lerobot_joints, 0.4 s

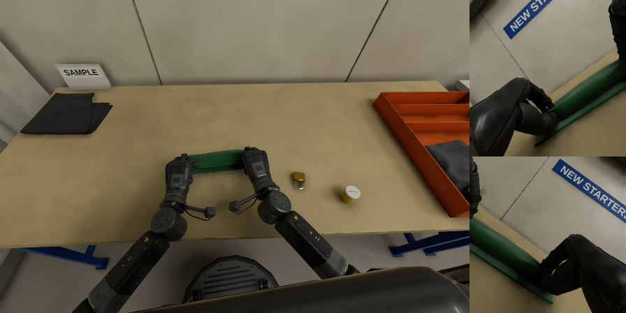R joints -4 17 -31 113 -53 -30 64, 465 -98 41, 74 11 -67, 66 9 75, 5, tips 17 29 125, 24 48 125, 4 51 127, -13 48 122, -28 49 110. L joints 0 23 -40 112 -58 -38 74, 459 87 35, 74 -10 -67, -66 9 -74, 4, tips 17 -39 123, 22 -58 126, 4 -59 125, -13 -52 122, -27 -53 109. Torso joints 305. Base. Head -8 52. Camera 79 -10 586, 58 -9 -81, -14 -99 0
{"right_j1.pos": -4.0, "right_j2.pos": 17.4, "right_j3.pos": -30.5, "right_j4.pos": 112.7, "right_j5.pos": -52.6, "right_j6.pos": -29.7, "right_j7.pos": 64.0, "right_grip.pos": 6, "right_thumb_x.pos": 16.6, "right_thumb_y.pos": 29.2, "right_thumb_z.pos": 125.1, "right_index_x.pos": 23.6, "right_index_y.pos": 48.5, "right_index_z.pos": 125.1, "right_middle_x.pos": 4.0, "right_middle_y.pos": 50.5, "right_middle_z.pos": 126.8, "right_ring_x.pos": -12.8, "right_ring_y.pos": 47.9, "right_ring_z.pos": 121.7, "right_little_x.pos": -28.1, "right_little_y.pos": 48.9, "right_little_z.pos": 109.7, "left_j1.pos": 0.4, "left_j2.pos": 22.5, "left_j3.pos": -39.5, "left_j4.pos": 111.9, "left_j5.pos": -57.5, "left_j6.pos": -37.5, "left_j7.pos": 73.8, "left_grip.pos": 4, "left_thumb_x.pos": 17.3, "left_thumb_y.pos": -39.1, "left_thumb_z.pos": 123.0, "left_index_x.pos": 21.6, "left_index_y.pos": -58.3, "left_index_z.pos": 125.9, "left_middle_x.pos": 3.7, "left_middle_y.pos": -58.6, "left_middle_z.pos": 125.4, "left_ring_x.pos": -12.8, "left_ring_y.pos": -52.2, "left_ring_z.pos": 122.2, "left_little_x.pos": -27.1, "left_little_y.pos": -52.9, "left_little_z.pos": 109.1, "t1.pos": 304.5, "forward.pos": 0.0, "left.pos": 0.0, "turn_left.pos": 0.0, "pan.pos": -8.0, "tilt.pos": 52.1}

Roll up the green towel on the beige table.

{"right_j1.pos": -4.2, "right_j2.pos": 17.5, "right_j3.pos": -30.7, "right_j4.pos": 112.9, "right_j5.pos": -52.1, "right_j6.pos": -30.1, "right_j7.pos": 63.7, "right_grip.pos": 0, "right_thumb_x.pos": 17.1, "right_thumb_y.pos": 56.5, "right_thumb_z.pos": 115.5, "right_index_x.pos": 19.3, "right_index_y.pos": 36.1, "right_index_z.pos": 119.3, "right_middle_x.pos": 4.6, "right_middle_y.pos": 41.5, "right_middle_z.pos": 121.8, "right_ring_x.pos": -12.5, "right_ring_y.pos": 46.9, "right_ring_z.pos": 121.2, "right_little_x.pos": -27.5, "right_little_y.pos": 49.8, "right_little_z.pos": 109.6, "left_j1.pos": -0.1, "left_j2.pos": 22.5, "left_j3.pos": -39.5, "left_j4.pos": 112.0, "left_j5.pos": -58.0, "left_j6.pos": -37.4, "left_j7.pos": 74.1, "left_grip.pos": 0, "left_thumb_x.pos": 17.0, "left_thumb_y.pos": -55.5, "left_thumb_z.pos": 116.4, "left_index_x.pos": 20.2, "left_index_y.pos": -45.0, "left_index_z.pos": 120.7, "left_middle_x.pos": 4.2, "left_middle_y.pos": -52.0, "left_middle_z.pos": 122.4, "left_ring_x.pos": -12.7, "left_ring_y.pos": -51.6, "left_ring_z.pos": 121.9, "left_little_x.pos": -27.0, "left_little_y.pos": -52.9, "left_little_z.pos": 109.1, "t1.pos": 304.5, "forward.pos": 0.0, "left.pos": 0.1, "turn_left.pos": 0.0, "pan.pos": -8.0, "tilt.pos": 52.1}
